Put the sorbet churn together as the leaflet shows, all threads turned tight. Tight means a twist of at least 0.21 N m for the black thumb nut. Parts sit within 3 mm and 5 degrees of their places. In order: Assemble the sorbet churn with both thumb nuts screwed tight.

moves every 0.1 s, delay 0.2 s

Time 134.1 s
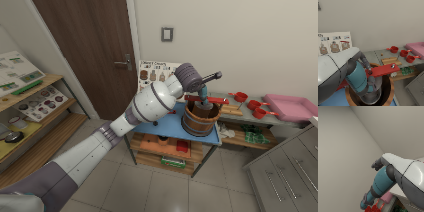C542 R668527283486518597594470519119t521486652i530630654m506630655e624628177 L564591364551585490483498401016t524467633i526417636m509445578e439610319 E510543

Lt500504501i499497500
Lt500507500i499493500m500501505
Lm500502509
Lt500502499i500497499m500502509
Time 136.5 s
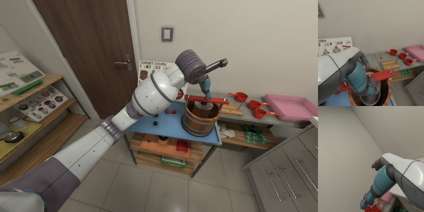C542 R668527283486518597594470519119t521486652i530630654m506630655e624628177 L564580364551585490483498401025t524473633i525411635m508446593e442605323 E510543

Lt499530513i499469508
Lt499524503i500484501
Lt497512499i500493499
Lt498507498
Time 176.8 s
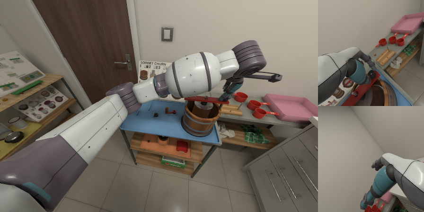C542 R668527283486518597594470519119t521486652i530630654m506630655e624628177 L587583360501600501451501413002t502456653i541424654m509445588e464569338 E510543

Lt514510500i486491500
Lt517508500i484493500
Lt512503499i488499499
Lt507493498i495508498
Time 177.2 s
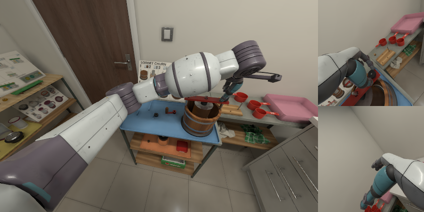C542 R668527283486518597594470519119t521486652i530630654m506630655e624628177 L587583360501600501451501413014t512465653i532416654m509445588e464569338 E510543

Lt503485497i500515497
Lt503482496i502518496
L500500500t499483496i503518496
Lt498483496
Lt497482496i504518495
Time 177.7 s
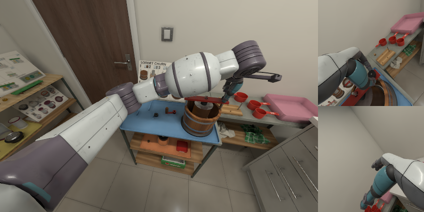C542 R668527283486518597594470519119t521486652i530630654m506630655e624628177 L587583360501600501451501413013t521464652i524417654m509445588e464569338 E510543

Lt497481496i505519495
Lt498480496i506519495
Lt499479497i504520495
Lt501479497i502520495
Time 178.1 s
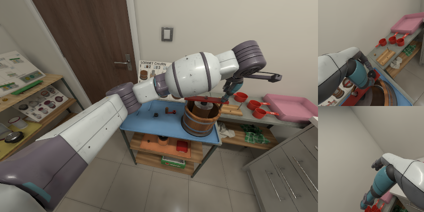C542 R668527283486518597594470519119t521486652i530630654m506630655e624628177 L587583360501600501451501413011t515463653i528419655m509445588e464569338 E510543

Lt504480497i500519495
Lt506481497i498519494
Lt497499500i503502499
Lt496502500i504499499
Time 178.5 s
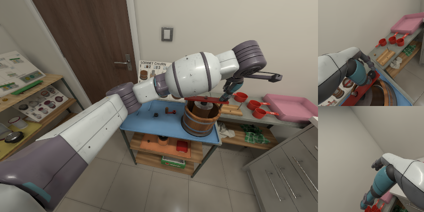C542 R668527283486518597594470519119t521486652i530630654m506630655e624628177 L587583360501600501451501413002t505456653i538424655m509445588e464569338 E510543

Lt497504500i502497500
Lt504507500i497494500
Lt512510500i489491500
Lt517509500i484491500
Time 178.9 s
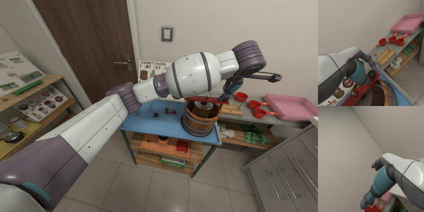C542 R668527283486518597594470519119t521486652i530630654m506630655e624628177 L587583360501600501451501413002t501457653i542425654m509445588e464569338 E510543

Lt515505500i486496500
Lt508497499i492504499
Lt504488498i498513498
Lt502482496i501518496
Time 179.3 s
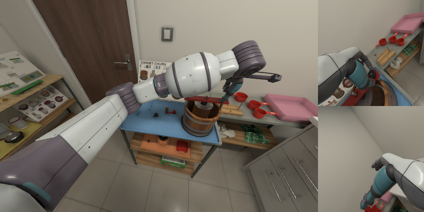C542 R668527283486518597594470519119t521486652i530630654m506630655e624628177 L587583360501600501451501413017t518467653i526415654m509445588e464569338 E510543

Lt499483496i503518496
Lt498483496
Lt498482496i505518495
Lt498481496i505518495
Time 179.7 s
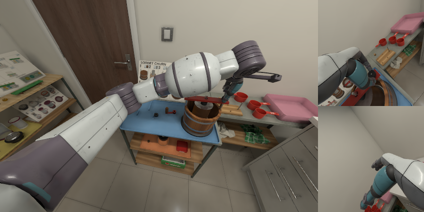C542 R668527283486518597594470519119t521486652i530630654m506630655e624628177 L587583360501600501451501413013t520464653i523418654m509445588e464569338 E510543

Lt498480496i505519495
Lt499480496i504519495
Lt501479497i503520495
Lt503480497i501520495
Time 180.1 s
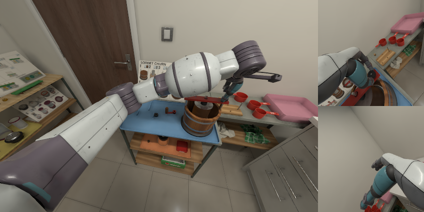C542 R668527283486518597594470519119t521486652i530630654m506630655e624628177 L587583360501600501451501413009t513462653i530420655m509445588e464569338 E510543

Lt505480497
Lt497498500i502503499
Lt496501500i503500499
Lt496502500i503498499
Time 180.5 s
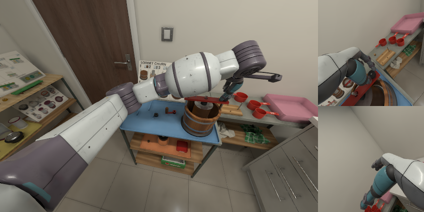C542 R668527283486518597594470519119t521486652i530630654m506630655e624628177 L587583360501600501451501413000t505456653i539425655m509445588e464569338 E510543

Lt501505500i499496500
Lt508509500i492492500
Lt516510500i486491500
Lt516508500i484493500
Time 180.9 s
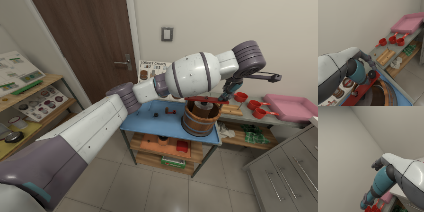C542 R668527283486518597594470519119t521486652i530630654m506630655e624628177 L587583360501600501451501413004t501458653i542424654m509445588e464569338 E510543

Lt512501499i490500499
Lt506491498i496510498
Lt503483497i500517497
Lt498482496i502518496
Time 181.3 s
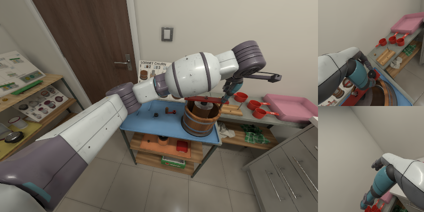C542 R668527283486518597594470519119t521486652i530630654m506630655e624628177 L587583360501600501451501413017t520467653i524415654m509445588e464569338 E510543

Li503517496
Li504518495
Lt498482496i505518495
Lt498481496i505518495
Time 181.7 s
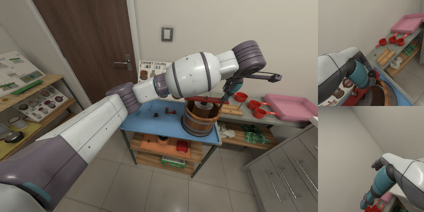C542 R668527283486518597594470519119t521486652i530630654m506630655e624628177 L587583360501600501451501413012t519464653i523418654m509445588e464569338 E510543

Lt498480496i505519495
Lt500479497i504519495
Lt501479497i502520495
Lt504480497i500519495
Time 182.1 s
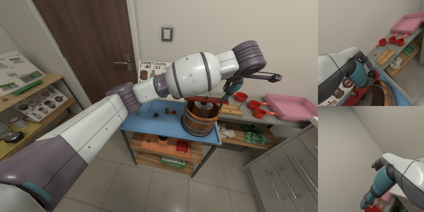C542 R668527283486518597594470519119t521486652i530630654m506630655e624628177 L587583360501600501451501413009t512461653i531420655m509445588e464569338 E510543

Lt497496500i503504500
Lt497500500i504501499
Lt496502500i504499499
Lt498503500i501498500
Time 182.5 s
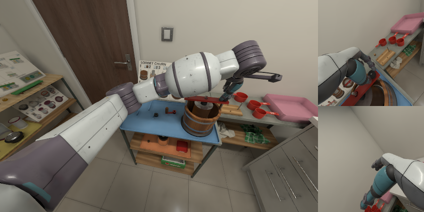C542 R668527283486518597594470519119t521486652i530630654m506630655e624628177 L587583360501600501451501413001t505456653i539425655m509445588e464569338 E510543

L500501500t505507500i495493500
Lt513509500i487491500
Lt517509500i484492500
Lt513504500i487497500
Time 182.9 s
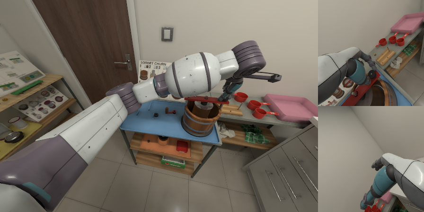C542 R668527283486518597594470519119t521486652i530630654m506630655e624628177 L587584360501600501451501413006t503460653i541422654m509445588e464569338 E510543

Lt508495499i494506499
Lt504486497i499514497
Lt503482496i502518496
Lt499483496i503518496
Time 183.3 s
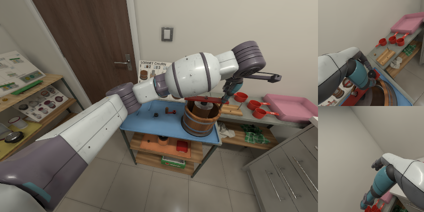C542 R668527283486518597594470519119t521486652i530630654m506630655e624628177 L587584360501600501451501413015t520466653i524416654m509445588e464569338 E510543

Lt498483496
Lt497482495i504518495
Lt498481496i505518495
Lt498480496i505519495
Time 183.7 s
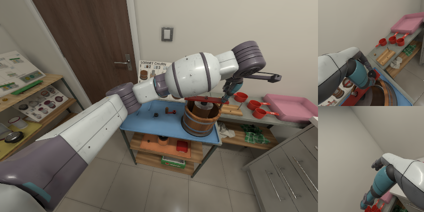C542 R668527283486518597594470519119t521486652i530630654m506630655e624628177 L587584360501600501451501413012t518464653i525418655m509445588e464569338 E510543

Lt500479496i505519494
Lt501479497i502520495
Lt503479497i500519495
Li498519495
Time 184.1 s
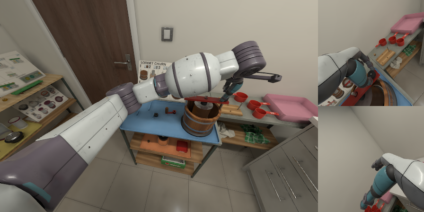C542 R668527283486518597594470519119t521486652i530630654m506630655e624628177 L587584360501600501451501413006t509460653i534422654m509445588e464569338 E510543

Lt497498500i504503499
Lt496501500i505500499
Lt497503500i503498499
Lt502506500i498495500
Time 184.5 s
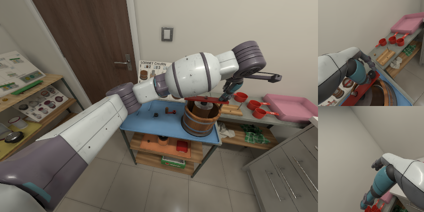C542 R668527283486518597594470519119t521486652i530630654m506630655e624628177 L587583360501600501451501413001t503456653i541426655m509445588e464569338 E510543

Lt510509500i490491500
Lt516510500i484491500
Lt516507500i485494500
Lt510499499i491502499
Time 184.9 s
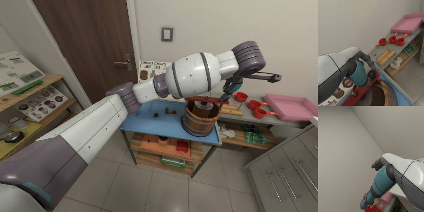C542 R668527283486518597594470519119t521486652i530630654m506630655e624628177 L587584360501600501451501413011t508463653i536418654m509445588e464569338 E510543

Lt505489498i497511498
Lt503483496i501517497
Lt499483496i503518496
Lt498483496
